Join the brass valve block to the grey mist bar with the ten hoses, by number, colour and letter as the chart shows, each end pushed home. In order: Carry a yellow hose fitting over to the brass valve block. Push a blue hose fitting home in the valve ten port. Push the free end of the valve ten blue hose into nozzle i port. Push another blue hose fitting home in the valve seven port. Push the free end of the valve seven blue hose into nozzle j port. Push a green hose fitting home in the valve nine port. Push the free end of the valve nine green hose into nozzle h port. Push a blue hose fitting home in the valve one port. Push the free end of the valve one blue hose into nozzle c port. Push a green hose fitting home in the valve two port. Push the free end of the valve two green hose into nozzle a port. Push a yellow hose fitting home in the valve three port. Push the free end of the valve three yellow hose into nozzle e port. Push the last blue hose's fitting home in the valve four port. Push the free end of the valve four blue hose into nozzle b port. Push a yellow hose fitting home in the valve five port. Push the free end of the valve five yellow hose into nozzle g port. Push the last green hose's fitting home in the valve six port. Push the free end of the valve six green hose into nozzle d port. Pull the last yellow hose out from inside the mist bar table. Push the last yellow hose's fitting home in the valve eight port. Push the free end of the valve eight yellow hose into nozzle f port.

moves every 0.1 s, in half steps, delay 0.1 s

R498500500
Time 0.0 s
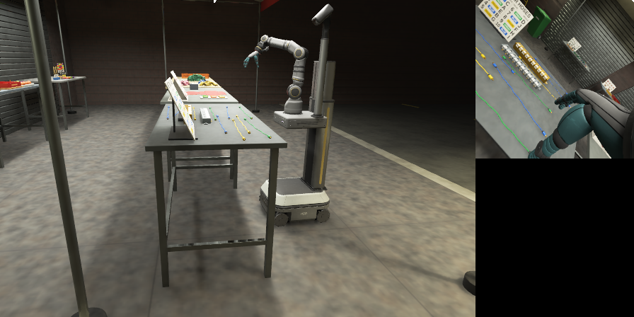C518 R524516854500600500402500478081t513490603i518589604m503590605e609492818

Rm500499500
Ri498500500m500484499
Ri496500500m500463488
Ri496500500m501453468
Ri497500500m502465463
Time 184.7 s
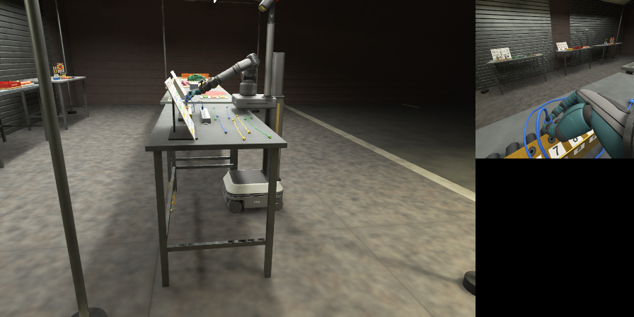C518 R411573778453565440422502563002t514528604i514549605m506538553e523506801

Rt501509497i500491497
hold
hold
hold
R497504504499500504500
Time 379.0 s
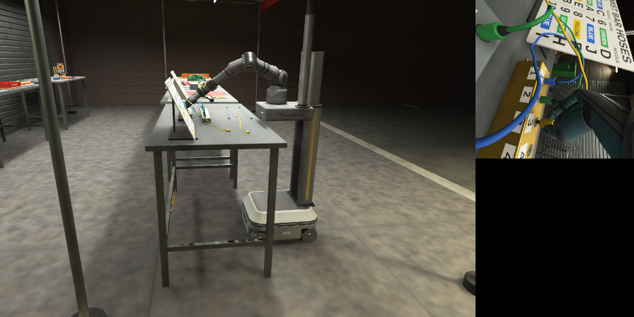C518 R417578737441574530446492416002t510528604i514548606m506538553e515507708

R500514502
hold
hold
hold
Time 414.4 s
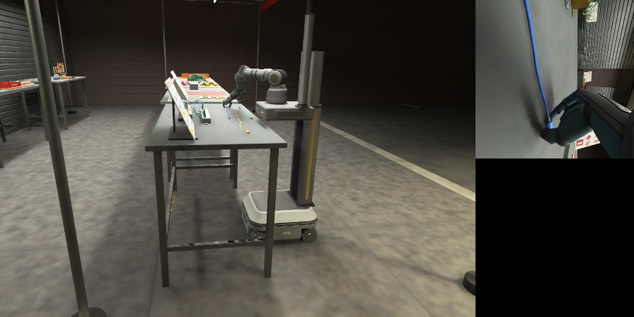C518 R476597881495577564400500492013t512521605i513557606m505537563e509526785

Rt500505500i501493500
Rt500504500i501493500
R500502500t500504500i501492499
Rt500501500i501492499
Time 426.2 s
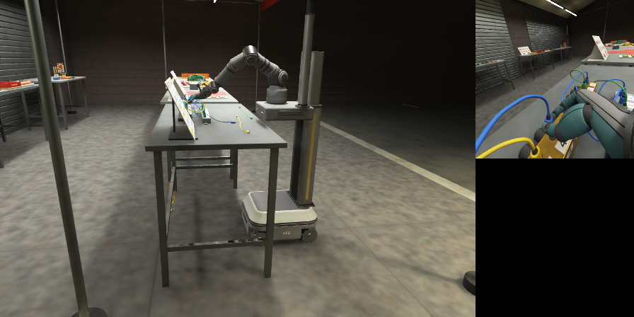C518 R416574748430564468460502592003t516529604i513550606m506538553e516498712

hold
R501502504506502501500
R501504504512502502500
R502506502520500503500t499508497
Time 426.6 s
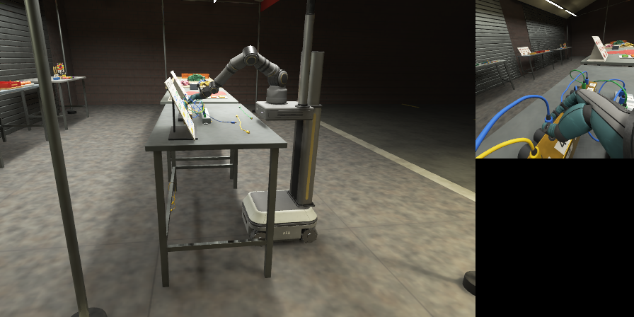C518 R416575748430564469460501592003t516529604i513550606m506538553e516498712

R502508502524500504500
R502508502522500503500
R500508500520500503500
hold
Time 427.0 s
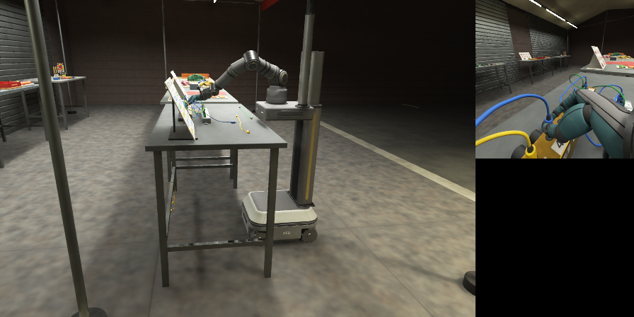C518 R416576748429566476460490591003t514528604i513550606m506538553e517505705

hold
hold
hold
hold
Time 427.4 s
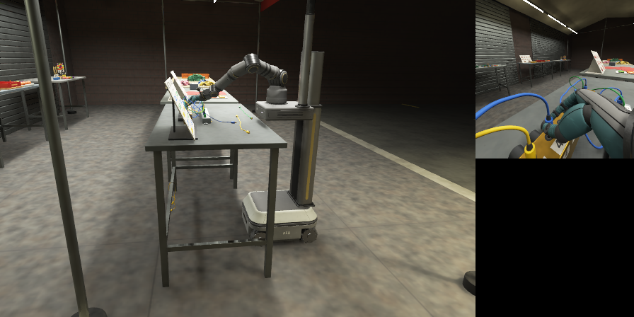C518 R416577748428566479460486591003t514528604i513550606m506538553e518509702

R500500500496500499500
R500500500492500499500
R500502500490500499500
R500506502t499508498
R500510502
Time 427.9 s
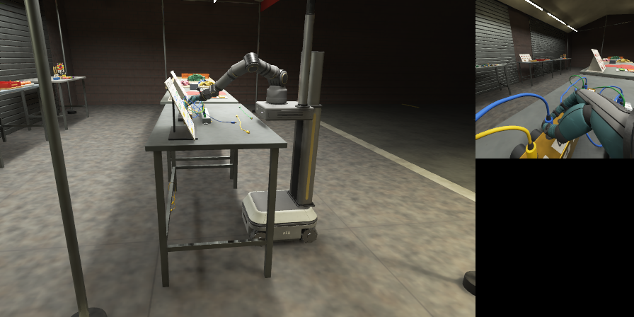C518 R416577748429566477460489591003t514528604i513550606m506538553e518507703

R500512502
R500510502
R500506502
Rt500509497i501490497
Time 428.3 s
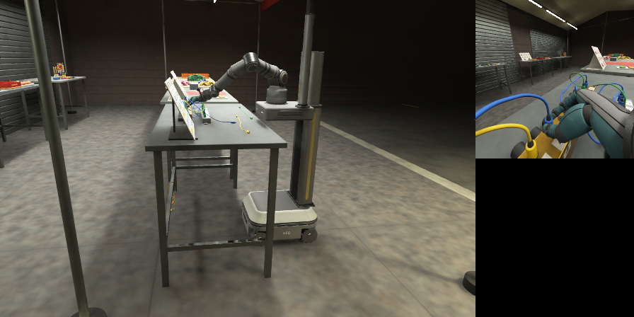C518 R416578748429566476460491591003t513528604i513550605m506538553e517507704

Rt500511496i502488496
Rt500513495i502486495
Rt501515495i503484494
Rt501518493i504482492
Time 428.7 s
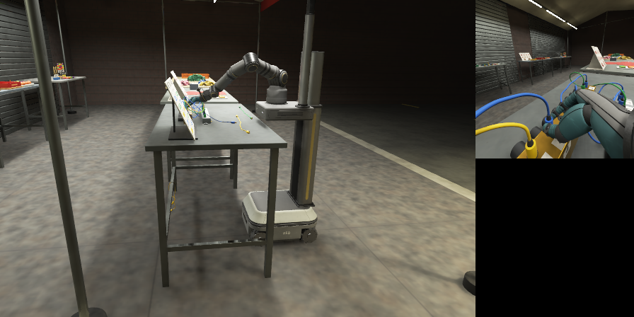C518 R416578748429566476460491591003t514529604i513550605m506538553e517508704

R500504502i504481492
R500508502
R499510504
R500514502
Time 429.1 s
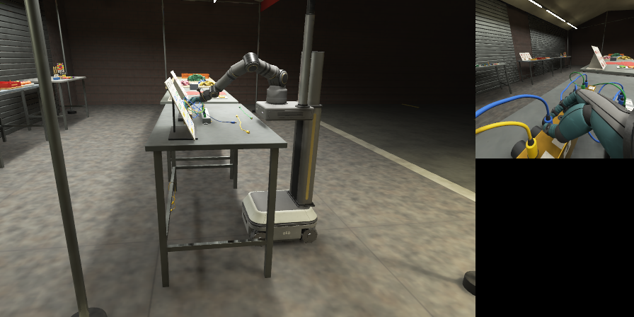C518 R416578748429566476460491591002t513529604i513549605m506538553e517508704

R500512500
hold
hold
hold
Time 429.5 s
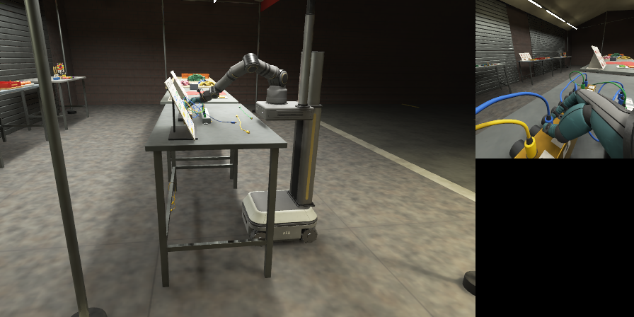C518 R416579748428566476460490591002t514529604i513549605m506538553e517509704

R500504500t500510497i501490497
R500500502t499500500i499500500
R500498502t500499500i500501500
R500496502502500498500t500498500i500501500
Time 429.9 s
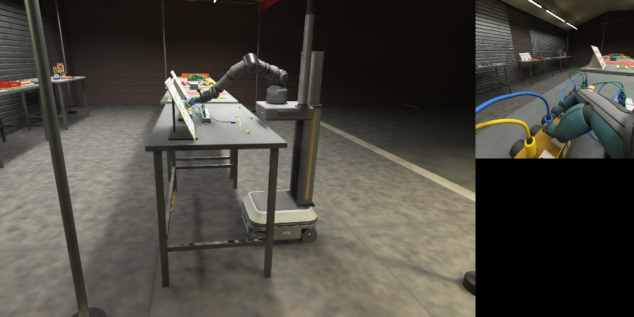C518 R416579748429566476460491591003t514528604i513550606m506538553e517509704

R498490500507500497500t500498500i500501500
R498484498511502496500t500498500i500502500
R499480496513502496500t500498500
R499480496513502496500i500502500m500500501
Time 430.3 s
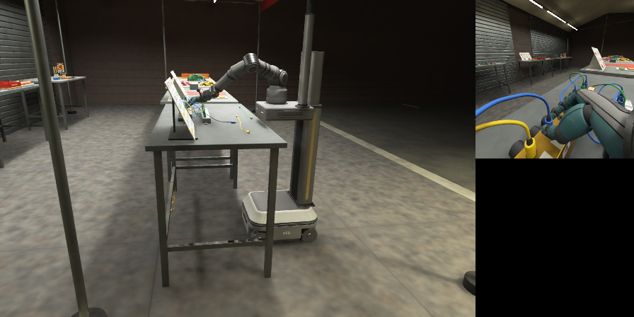C518 R416579748429567477460489591006t514526604i513552606m506538553e517508703

R498484498m500499503
R498490500507500497500t499500500
Rt499499500m500499506
Ri500501499m500500504
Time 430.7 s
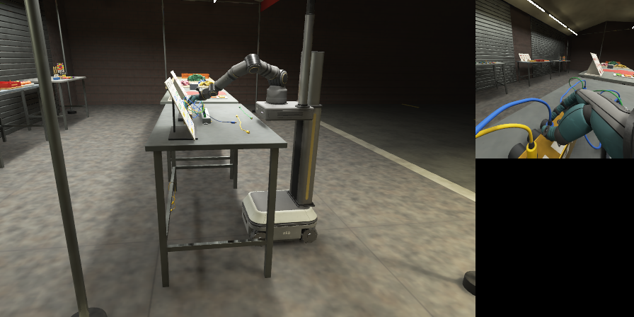C518 R416576748431570482461484591008t514525604i513554606m506537555e519509701

hold
Rm499500502
Rt500502500i500498500m499500503
R500500502t500504500i500497500
R501500504m500500502
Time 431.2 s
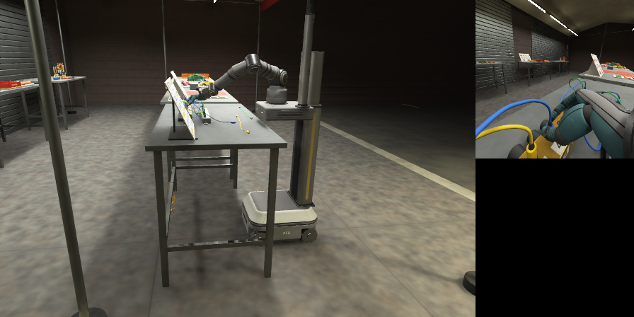C518 R416576748431570482461484590009t513524604i513555605m505537560e519509701

Rt500503500i500496500
Rt500503500
Ri500496500
R500500502t499503500
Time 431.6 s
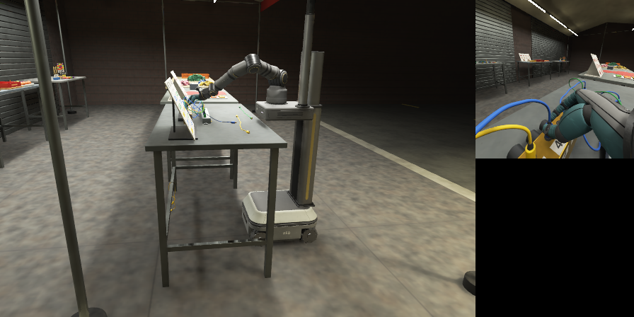C518 R416576748431570482461484590003t513528604i513550605m505537562e519509701

R500502502t500502499i501497499m500500499
R500506502t500503499i501497499m500500498
R500510502m500500497
R500512500
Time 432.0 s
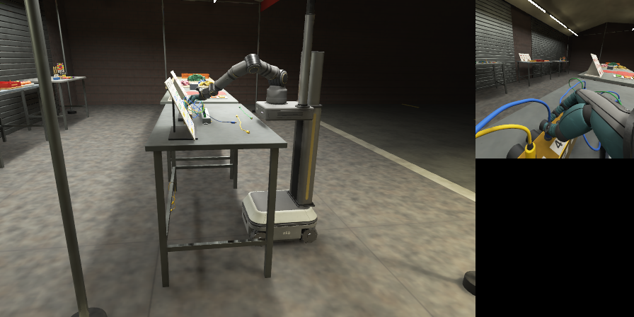C518 R416576748431570482461484590000t513530604i514548605m505537561e519509701

Rm500500497
R498510500
R498508502
hold
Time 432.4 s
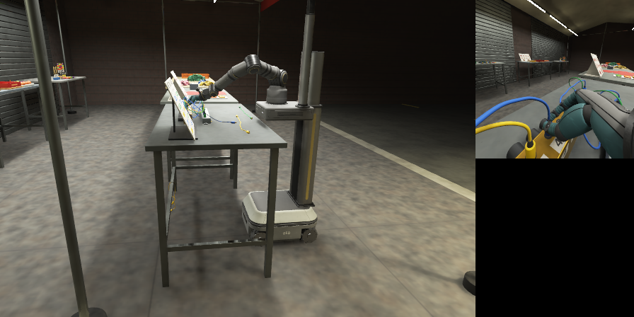C518 R416577748431570482461484590000t515531604i514548605m505537558e519510701

hold
R499508504t498503500i500496499
R499510504t498508498i501491497m500500499
R499512504t499513495i502485494m500500498
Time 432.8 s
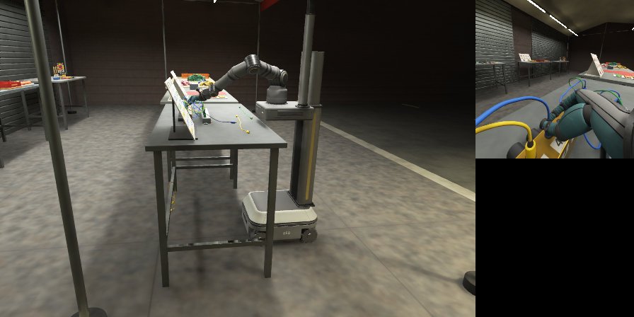C518 R416577748431570482461484590000t516531604i514548605m505537558e519510701

R500516502t498513495m500500497
R500520502
R500522500m500500498
R500524500m500501498
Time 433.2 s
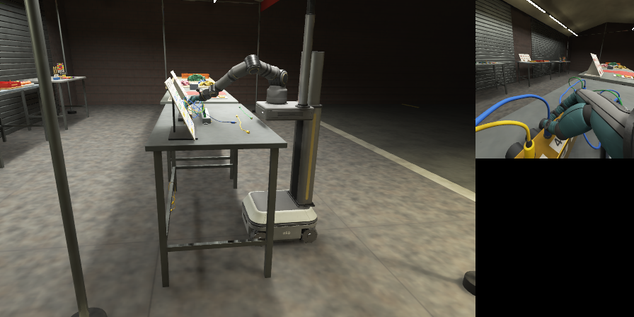C518 R416577748430570482461484590000t517533603i514548605m505537555e519511701

R500526500
R498524500t497510496i502488495
hold
R498510500t496505498i501492497m500500501
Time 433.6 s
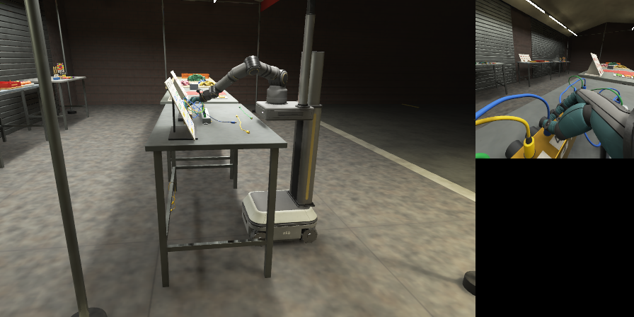C518 R416579748430569482461483590000t517533603i514547605m505538553e519512701

R496502501t496503499i501495498m500499502
hold
R498502502m500499503
hold
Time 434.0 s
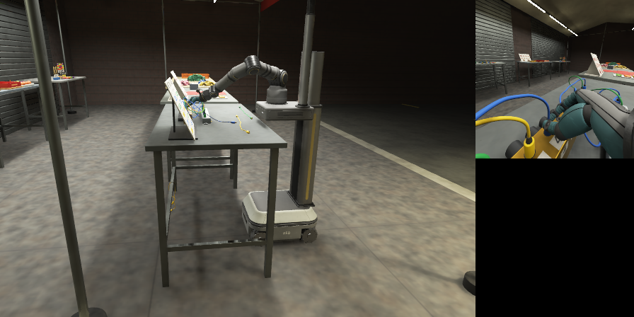C518 R416578748430570482461484590000t517532603i514548605m505537555e519511701

Rt498505498i501493498
Rt498506498i501492498
Rt498507498i501491498m500500499
Rt498508497i501490496
Rt498510497i501489496m500501498
R500502500t499511496i502489495
Rt499512495i502488495
Rt498513495i502486494m500500499
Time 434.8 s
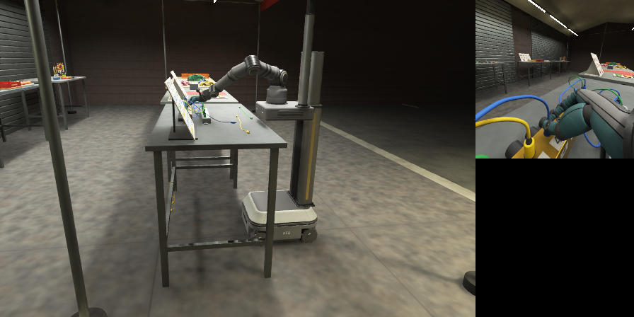C518 R416578748431570482461484590000t516532604i514547605m505537555e519511701

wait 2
Rt498510496i502488495m500500499
Rt497502499i501497498m500499502
Rt497492501i500507501m500500503
Rt496489501i499510501m500499507
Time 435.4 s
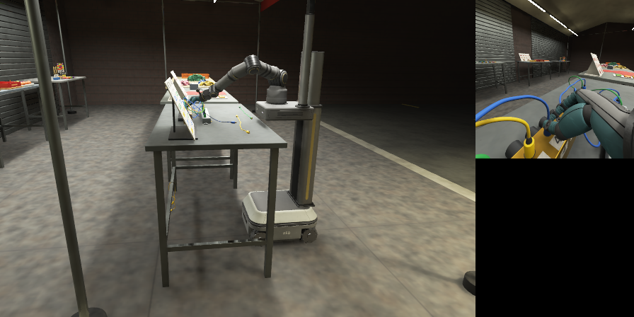C518 R416578748431570482461484590000t516532603i514547605m505537554e519511701

Rt496488501i499510501
Ri499506500m500500504
Rt500497500i500502500m500500502
Rt500501500
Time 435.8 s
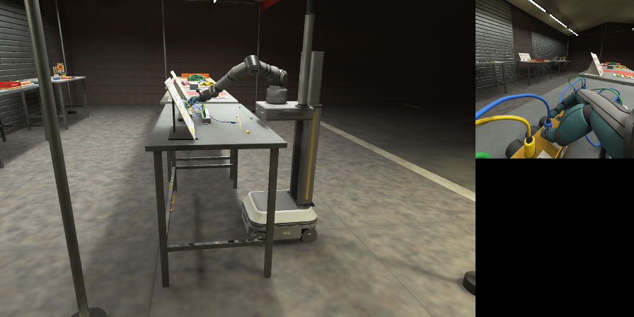C518 R416579748431570482461484590012t513522604i513557605m505536561e519511701

Rt500501500i500499500
Rt500501500
R500498502
R500496500
R498492500
R496486499
R496484499
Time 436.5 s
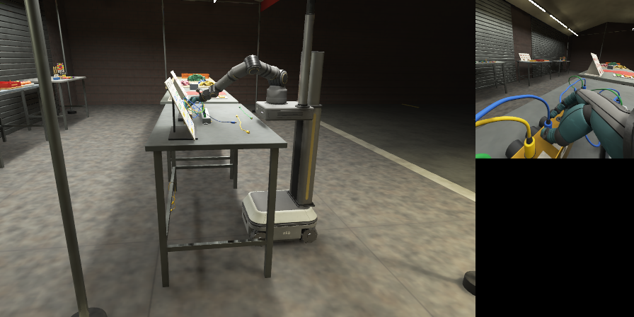C518 R416578748431570482461484590013t513521604i513557605m505536562e519511701

hold
hold
R500498500
hold
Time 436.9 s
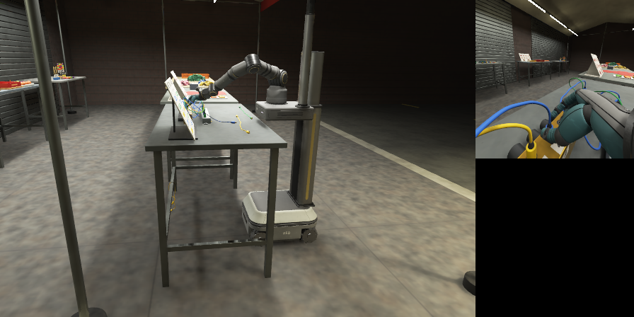C518 R416576748431570482461484590013t513522604i513557605m505536562e519509701

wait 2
R500498502
hold
R500496502
R502494502
R504492503
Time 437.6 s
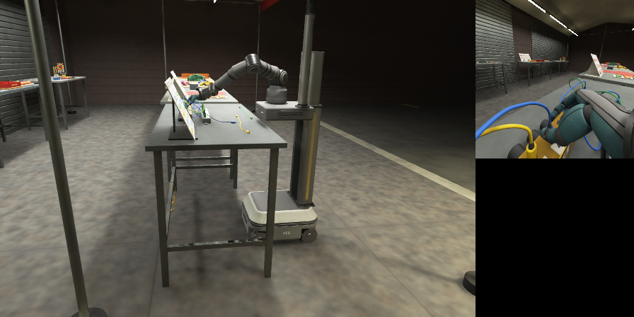C518 R416576748431570482461484590013t513522604i513557605m505536562e519509701

R512486504
R522474503500498500500
R540438502498488498500e534422517
R557406498498474498500e551372548
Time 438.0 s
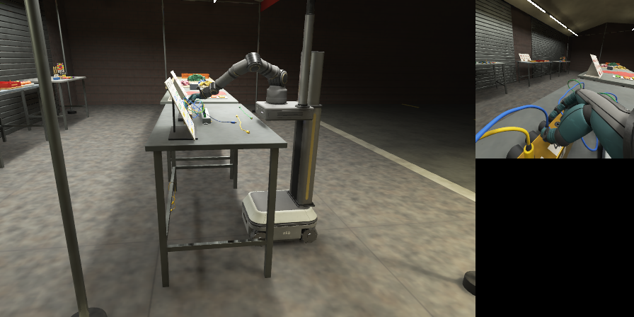C518 R418573748431570482460484590013t513522604i513557605m505536562e520507701

R570400494499456496500
R574418491497442493500
R576442489497432493500
R577460487497426493500
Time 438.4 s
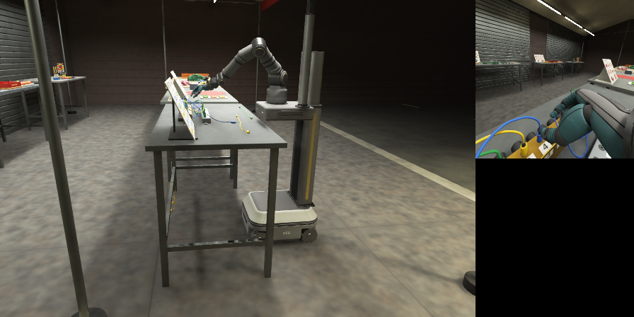C518 R428560747438572468442485580012t513522604i513557605m505536562e528487711

R579470488497424493500e541424630
R579478486497422493500
R579484486497422493500
R579490488497424493500
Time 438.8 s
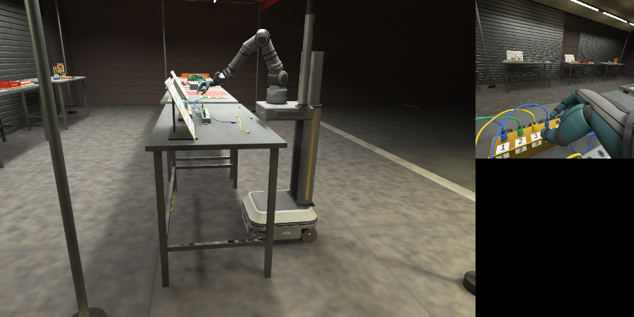C518 R440555744457573447415488552012t513522604i513557605m505536562e534473731

R581496488497424491500
R581500488497424491500
R579500486498424490500
R577500485496424489500
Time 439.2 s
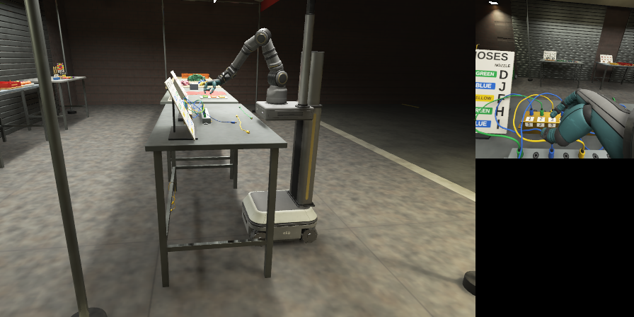C518 R453554742483573434402491516012t513522604i513557605m505536562e535471739

R578500481496424489500
R576500477497424491500
R570500468497424491500e466520495
R561504459497424491500e463524488
